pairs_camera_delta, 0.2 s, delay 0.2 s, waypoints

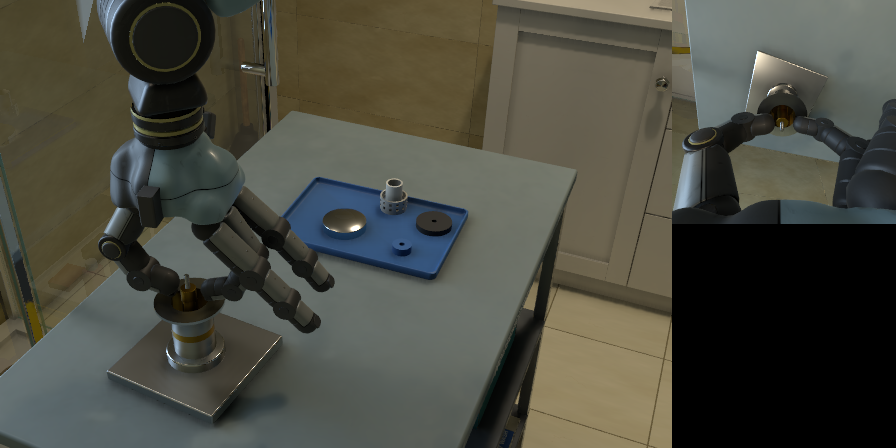R -142 66 818, 0 82 57, 98 12 -18, 22, tips 0 -24 158, 30 124 157, 0 22 160, -30 125 157. Camera 1462, 0 -82 -57

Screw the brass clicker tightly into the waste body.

position x=+0 y=+1 z=+0 rotation rx=+0.0 ry=-9.7 rz=-6.8 grip=-10 thumb thumb_x=+0 thumb_y=+5 thumb_z=+0 index index_x=+0 index_y=-1 index_z=+1 middle middle_x=+0 middle_y=-5 middle_z=+0 ring ring_x=+0 ring_y=+0 ring_z=+0
